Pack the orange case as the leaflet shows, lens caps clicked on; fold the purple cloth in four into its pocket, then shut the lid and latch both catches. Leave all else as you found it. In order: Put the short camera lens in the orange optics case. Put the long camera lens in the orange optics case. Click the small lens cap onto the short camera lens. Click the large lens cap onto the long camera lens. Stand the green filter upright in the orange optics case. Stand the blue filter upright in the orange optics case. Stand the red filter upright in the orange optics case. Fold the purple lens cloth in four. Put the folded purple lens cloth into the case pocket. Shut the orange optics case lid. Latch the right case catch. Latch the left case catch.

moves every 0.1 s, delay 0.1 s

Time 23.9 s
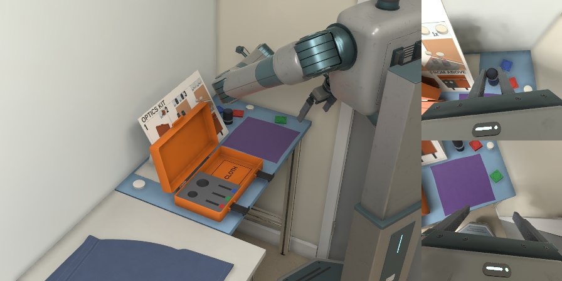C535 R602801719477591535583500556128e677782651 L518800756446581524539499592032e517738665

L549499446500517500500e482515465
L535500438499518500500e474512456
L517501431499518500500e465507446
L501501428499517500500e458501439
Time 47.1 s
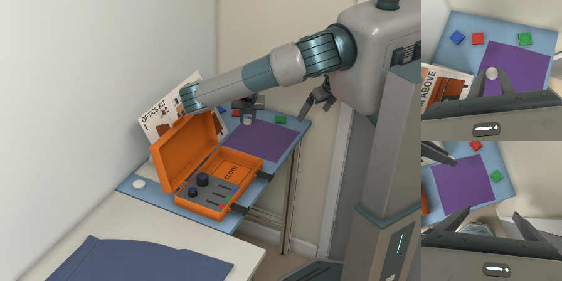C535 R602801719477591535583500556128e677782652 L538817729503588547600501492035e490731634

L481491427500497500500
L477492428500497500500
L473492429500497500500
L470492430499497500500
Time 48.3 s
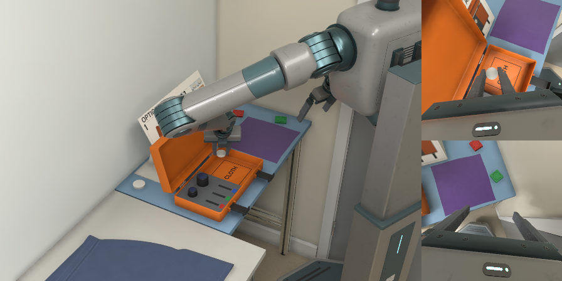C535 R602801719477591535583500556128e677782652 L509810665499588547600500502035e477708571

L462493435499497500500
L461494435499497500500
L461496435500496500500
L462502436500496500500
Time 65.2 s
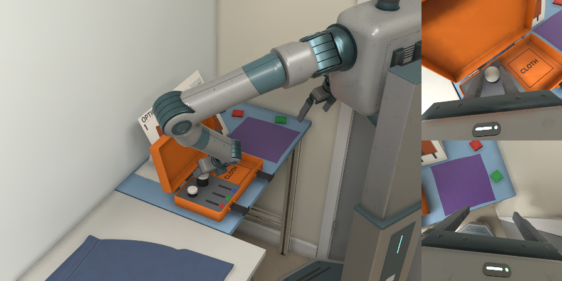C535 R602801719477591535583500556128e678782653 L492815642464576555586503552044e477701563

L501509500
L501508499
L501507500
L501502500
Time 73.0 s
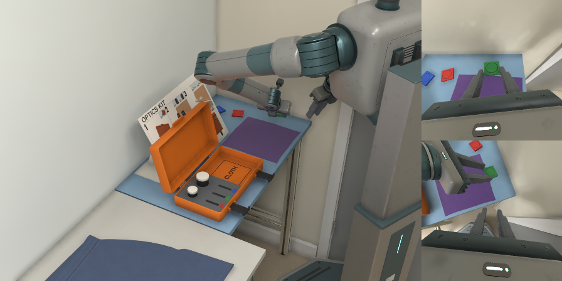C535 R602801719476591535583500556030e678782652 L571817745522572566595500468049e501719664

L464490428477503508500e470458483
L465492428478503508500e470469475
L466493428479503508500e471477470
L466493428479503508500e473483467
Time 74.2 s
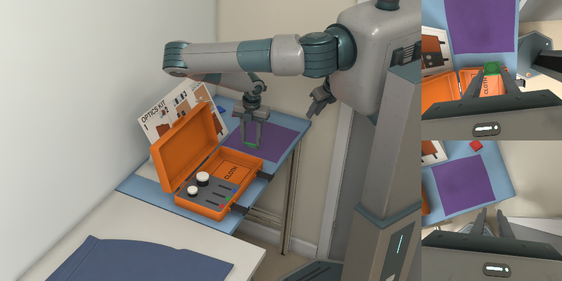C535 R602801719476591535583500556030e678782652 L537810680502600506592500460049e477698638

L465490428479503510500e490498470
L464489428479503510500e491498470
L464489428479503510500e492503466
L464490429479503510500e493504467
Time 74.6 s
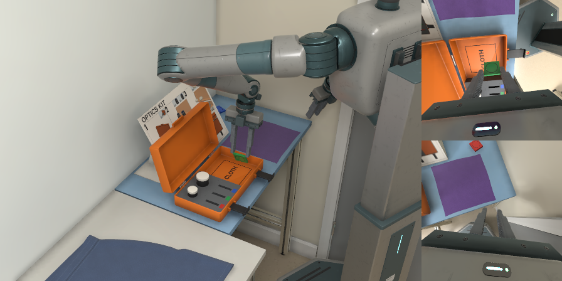C535 R602801719476591535583500556030e678782652 L526807658492599485590500457049e474697627

L464492428479503511500e495511464
L465496429479504511500e498511473
L468504435478504512500e502516488
L472513445479503512500e505522498
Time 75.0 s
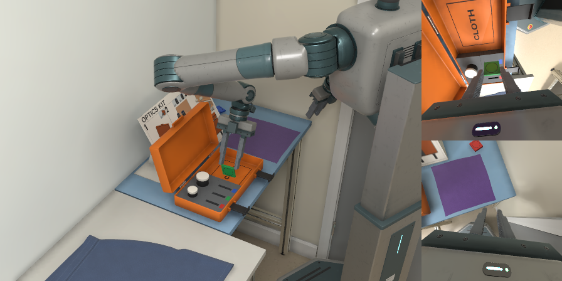C535 R602801719476591535583500556030e678782652 L515805636481592464589500454049e472699616

L481516463484502509500e507525501
L490514479490501506500e506523498
L497509491
hold
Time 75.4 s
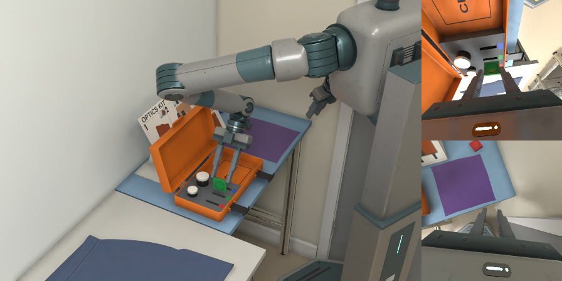C535 R602801719476591535583500556030e678782652 L509809625473582450588500452049e473705615

hold
hold
hold
hold
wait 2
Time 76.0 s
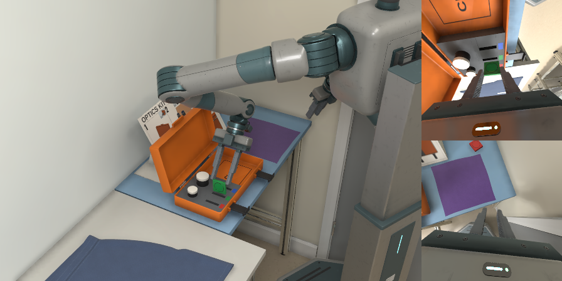C535 R602801719476591535583500556030e678782652 L509810624472582450588500452049e474707615

L502499501
hold
hold
L501499500
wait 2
L500501500500500501500
L499503500500500502500
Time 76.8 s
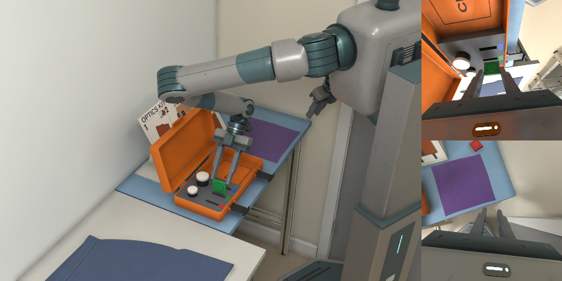C535 R602801719476591535583500556030e678782652 L509810625472582450588500452049e474707615

L499506500
L500509500
L501512500
L501512500
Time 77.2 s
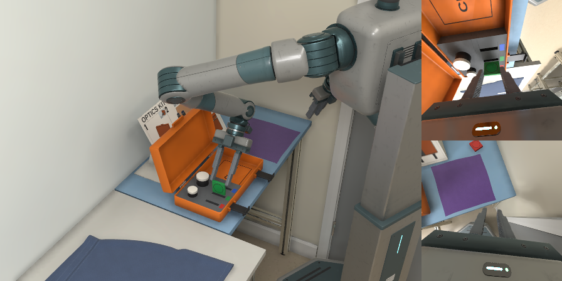C535 R602801719476591535583500556030e678782652 L508812625471581450588501452049e474708616

L501509500
hold
hold
hold
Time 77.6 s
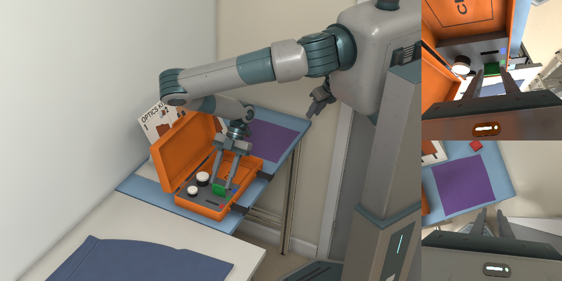C535 R602801719476591535583500556030e678782652 L508816625471581450588502452049e475710616

hold
L501504500
L501509500
L501513500
L501514500501500500515
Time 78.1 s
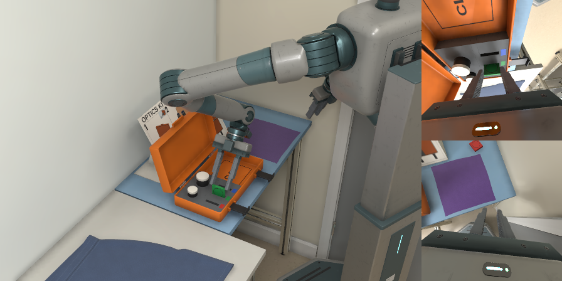C535 R602801719476591535583500556030e678782652 L508817625471581450588502452049e475711616

L502510500
hold
hold
L501500499
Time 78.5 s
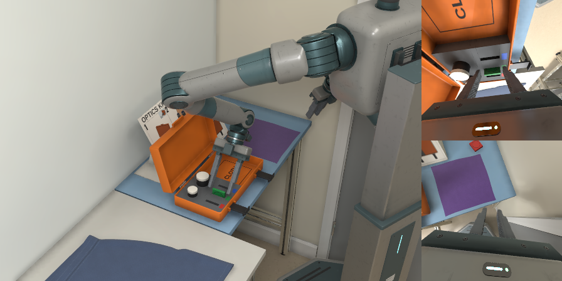C535 R602801719476591535583500556030e678782652 L508821625471582450588502452064e476713617

hold
hold
hold
L501480500
L502464503
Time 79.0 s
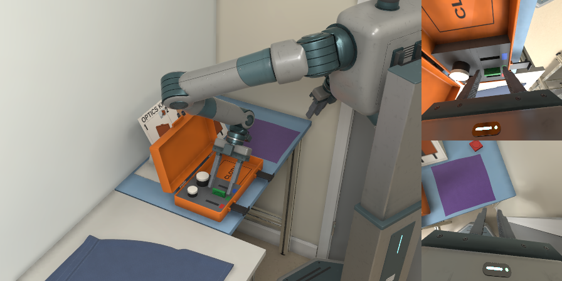C535 R602801719476591535583500556030e678782652 L508821625471582450588502452064e476713617

L507460517505496498500
L514468533510491495500e492477497
L520481550514487493500e495484503
L524490561516485493500e498490510
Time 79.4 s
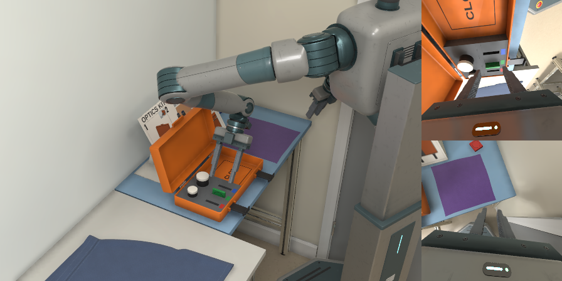C535 R602801719476591535583500556030e678782652 L510810630475585454590502456064e474708614

L526496567517484493500e501497514
L526498571518484493503
L526499573519484494500
L526499574520484495500
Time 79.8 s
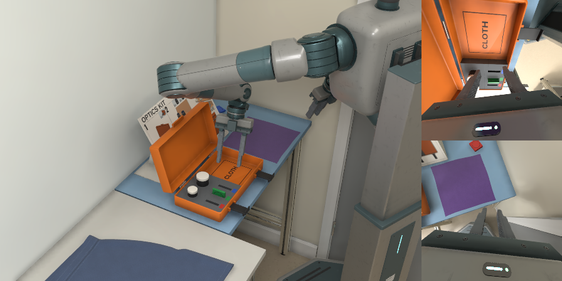C535 R602801719476591535583500556030e678782652 L518809651489594467596502472067e474706618

L526500574520484496500
L526500575520484497500
L526500575520484497500e510511523
L525499575521484498500
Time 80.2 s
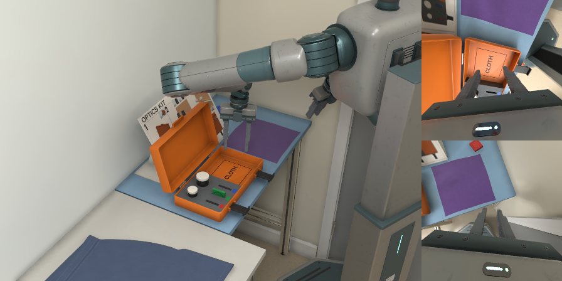C535 R602801719476591535583500556030e678782652 L525809674497599486599502489067e476708624

L524499575521484499500
L524499575521484500500
L523499575520484501500
L523498575521484502500e521520532
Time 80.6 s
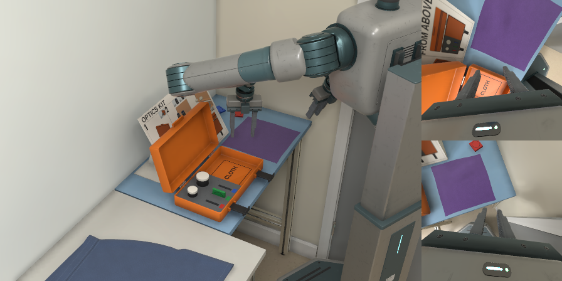C535 R602801719476591535583500556030e678782652 L532809697499600507600501507067e480713632

L521498574520484503500e524522533
L519498574520484504503e527523534
L515498573520484505500e529526532
L509500571520484506500e531526530
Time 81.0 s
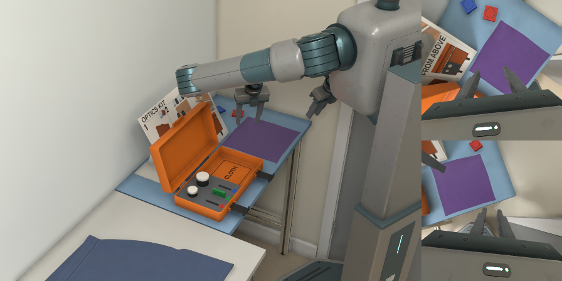C535 R602801719476591535583500556030e678782652 L538809720493596526597501524070e487719642

L501502568520484507500e531526527
L494503565520484508500e532525525
L486505562520484509500e532524523
L479507560519484509500e532523521
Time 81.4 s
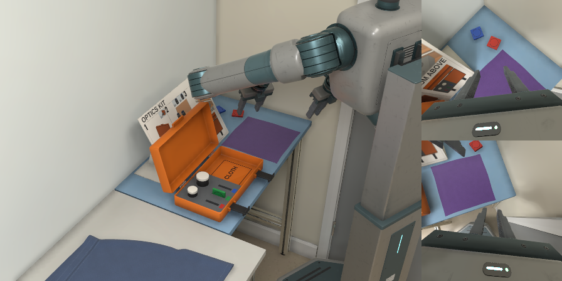C535 R602801719476591535583500556030e678782652 L538810742481589542591501541070e496727651

L470509558519484510500e532522520
L462511555518484511500e533522519
L454513552517484512500e535521519
L449513550517484513500e538520521
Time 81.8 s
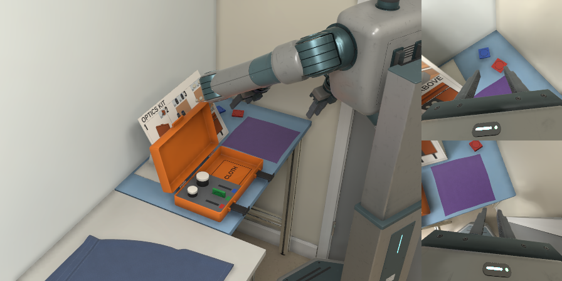C535 R602801719476591535583500556030e678782652 L529813760464577553583500556070e506733658

L446514548516483513500e544518525
L447513545515484513500e549516529
L461510531511488510500e541511523
L477505517
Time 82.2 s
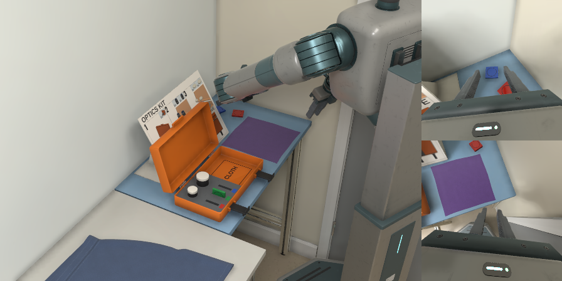C535 R602801719476591535583500556030e678782652 L513818775445562556572500570070e518739665

hold
hold
hold
hold
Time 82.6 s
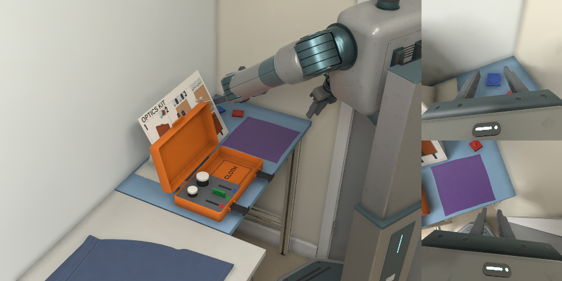C535 R602801719476591535583500556030e678782652 L509819778441558556569500572070e524740669

L500499499
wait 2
L500499498
hold
L500499498
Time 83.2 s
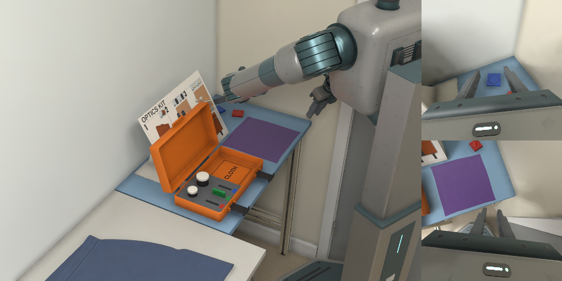C535 R602801719476591535583500556030e678782652 L509819778441558556569500572070e524740668

hold
hold
L502516498500501501500
L503532498
L503540498
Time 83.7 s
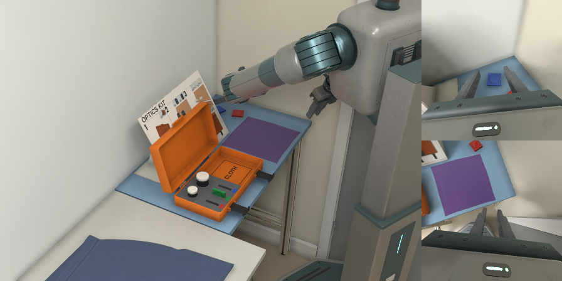C535 R602801719476591535583500556030e678782652 L509819778441557557569500572070e524741668

L503533499501501500500
L502521499
hold
hold
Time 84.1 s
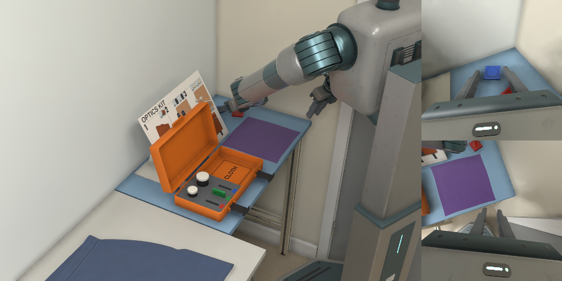C535 R602801719476591535583500556030e678782652 L509831778441557557570500572070e533746669

L501500498500500500460
L500499499500500500460
L500499499500500500460
L500499499500500500490
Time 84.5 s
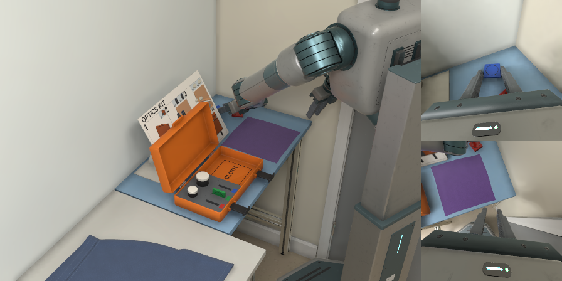C535 R602801719476591535583500556030e678782652 L509832778441557558570500572049e534746669

L500497499500500500490
L500487499500500500490
L502475497499501499500e477489497
L513469489496505496500e459484488
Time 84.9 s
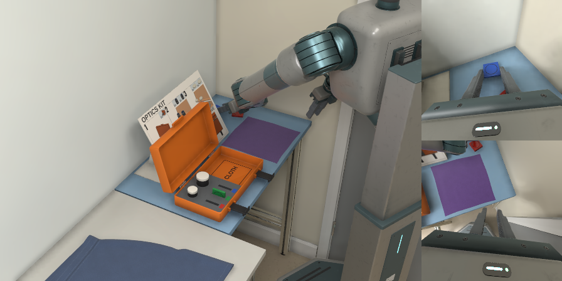C535 R602801719476591535583500556030e678782652 L510830778441557557570500572049e533746669

L526468478491510492500e448480481
L540473465487514489500e445480476
L549477456485516488500e449479475
L553481450483517488500e456479478
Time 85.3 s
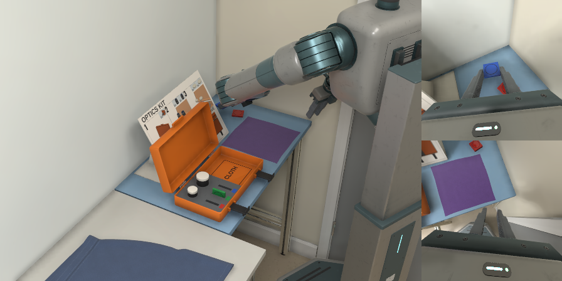C535 R602801719476591535583500556030e678782652 L517821771452566557576500565049e519741664

L554484447482518488500e462479481
L549486444481518489500e465478482
L543488440481518489500e467477483
L533488436480518490500e467475482
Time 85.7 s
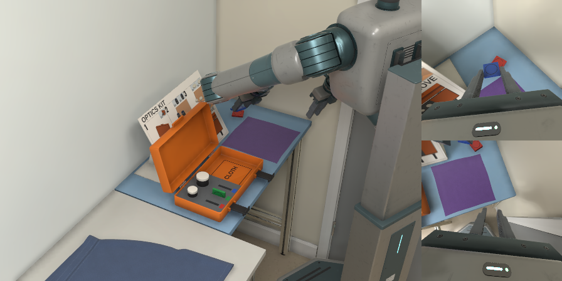C535 R602801719476591535583500556030e678782652 L533816756471581551587500549049e506735657

L524489433480518491500e468474481
L515490431479518492500e468472479
L507491428479517493500e468471477
L498492426479517494500e468470475
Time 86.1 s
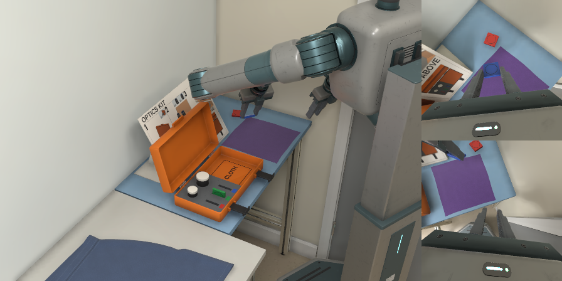C535 R602801719476591535583500556030e678782652 L540813736487592537595501532049e496727651

L492492424479517495500
L486493422478518496500
L483492421478517496500
L481492420477517498500
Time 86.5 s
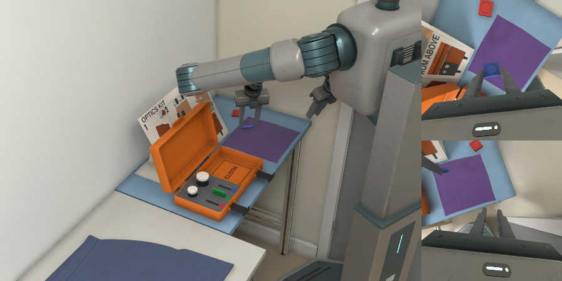C535 R602801719476591535583500556030e678782652 L537811713497598518599501514049e487719643

L480491420478517499500e480474476
L480492420478518500500
L479491420478518501500
L479491420478517502500
